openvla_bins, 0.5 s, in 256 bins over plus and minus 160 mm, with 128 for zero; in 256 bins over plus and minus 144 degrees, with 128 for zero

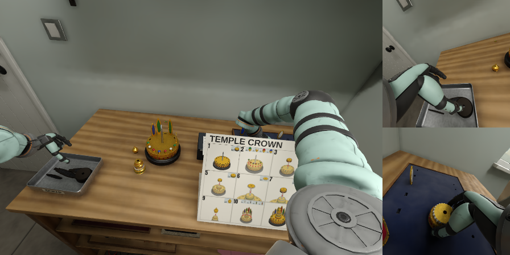R 344 92 793, 16 53 83, 82 40 -41, 37, tips 13 5 105, 12 73 105, 5 36 62. L -421 83 561, 29 63 72, 42 60 -68, 46, tips 13 1 104, 13 -80 105, 5 -37 62. Base. Head -35 35. Camera 593, 5 -77 -63

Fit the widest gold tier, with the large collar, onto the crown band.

126 114 116 128 128 128 63 129 136 128 129 119 128 128 128 124 128 128 128 128 128 128 147 128 128 128 128 128 128 128 128 128 128 128 128 128 128
